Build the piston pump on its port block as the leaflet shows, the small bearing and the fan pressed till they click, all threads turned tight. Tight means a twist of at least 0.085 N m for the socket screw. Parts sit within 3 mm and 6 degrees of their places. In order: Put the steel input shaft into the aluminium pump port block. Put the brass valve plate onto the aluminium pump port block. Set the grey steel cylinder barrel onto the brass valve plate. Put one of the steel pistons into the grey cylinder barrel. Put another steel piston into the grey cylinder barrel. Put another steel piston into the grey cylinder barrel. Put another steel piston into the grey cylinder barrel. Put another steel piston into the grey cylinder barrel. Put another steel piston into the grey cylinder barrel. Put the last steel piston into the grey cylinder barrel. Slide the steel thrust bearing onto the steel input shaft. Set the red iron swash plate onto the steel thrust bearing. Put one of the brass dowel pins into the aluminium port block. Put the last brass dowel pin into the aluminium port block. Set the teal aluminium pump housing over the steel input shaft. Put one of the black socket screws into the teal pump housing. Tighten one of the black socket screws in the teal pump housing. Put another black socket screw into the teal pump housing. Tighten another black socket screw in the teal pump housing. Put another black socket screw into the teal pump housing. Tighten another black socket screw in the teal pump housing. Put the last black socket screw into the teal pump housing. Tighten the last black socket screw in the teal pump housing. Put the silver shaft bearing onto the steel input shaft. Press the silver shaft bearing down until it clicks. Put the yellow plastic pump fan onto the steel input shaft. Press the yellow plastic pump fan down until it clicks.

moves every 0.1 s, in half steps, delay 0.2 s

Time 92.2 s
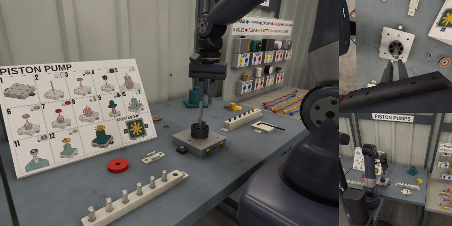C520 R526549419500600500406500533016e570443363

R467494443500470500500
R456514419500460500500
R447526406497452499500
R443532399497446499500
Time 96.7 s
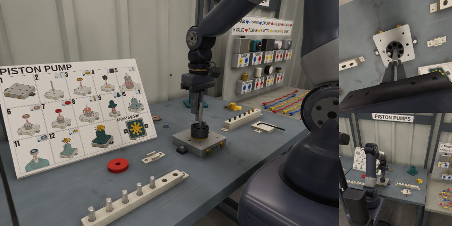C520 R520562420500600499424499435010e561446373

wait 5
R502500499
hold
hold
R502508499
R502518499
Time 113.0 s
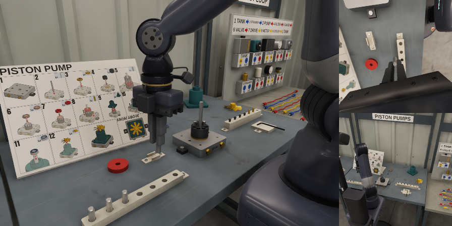C520 R492561371500600498577499436010e554445357

R564502611
R564502611
R561502606
R556502595
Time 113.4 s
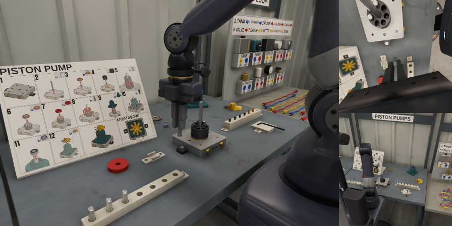C520 R504562392500600498577499436010e558445362

R543502574
R530500552
R516500528
hold
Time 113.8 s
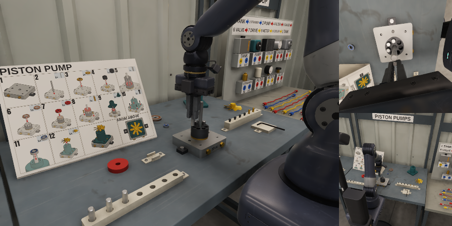C520 R516562411500600498577499436010e561445369

hold
hold
hold
R500510500
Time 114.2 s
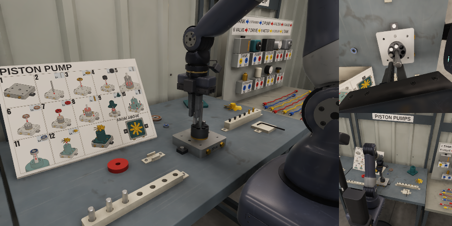C520 R516562412500600499577499437010e561445369

R500520500
R502522499
R502518499501500502500
R502510499
hold
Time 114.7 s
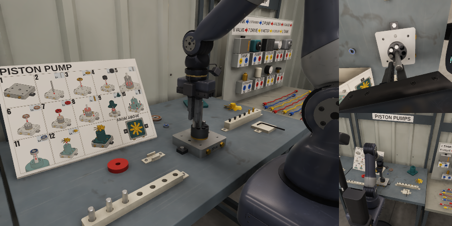C520 R516565412500600499577499436010e559446371

hold
R502516499
R502528499
R502530499
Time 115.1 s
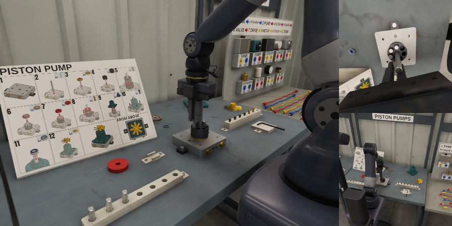C520 R516566412499600500577500437010e559446371

R502526499
R502522499
R502520499
hold
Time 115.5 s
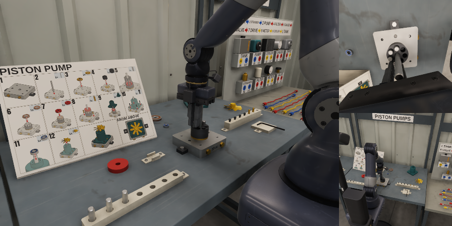C520 R516570412499600500577500436010e556447373

hold
R502506499
R502500499499500498510
R502498499499500498506
R500494500
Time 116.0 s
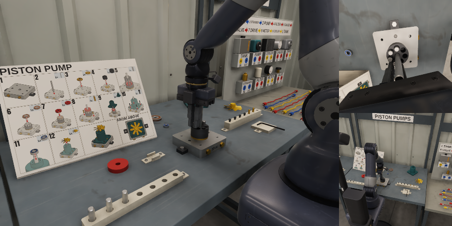C520 R516571412500600500577500436012e556447374

R502476499
R500454496500502500508
R492444484501510502500
R480448469500522500500
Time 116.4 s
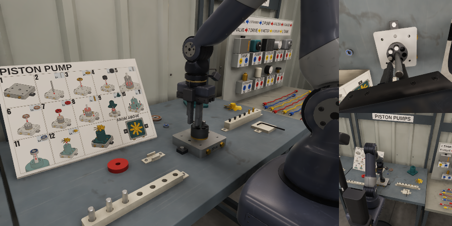C520 R516567412500600499577499436017e557447373

R469470446498538501500
R457490426498552501500
R447498410500564500500
R440500400500572500500
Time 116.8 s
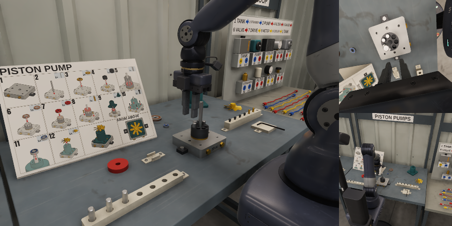C520 R509558401500600499557500418024e562444364

R439502394498574501500
R439502394498576501500
R439500394498576501500
R437500395498576501500
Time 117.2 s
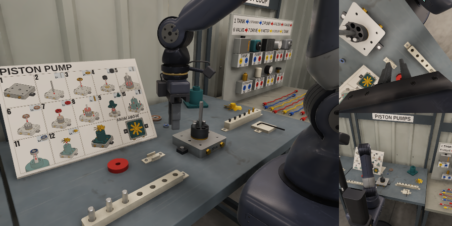C520 R498559381500600500513500401024e559444359

R437500395498574501500
R438500397498574501500
R445502407498568501500
R454508420498558501500
